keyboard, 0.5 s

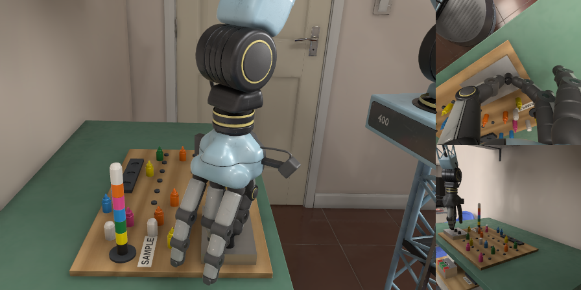R 30 361 507, 1 100 1, -55 1 -84, 13, tips 0 -19 176, 30 98 176, 0 17 178, -30 95 176. Camera 425, 1 39 92, 100 -3 0

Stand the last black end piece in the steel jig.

> f5 x13 thumb 0 -4 1 middle 0 4 2
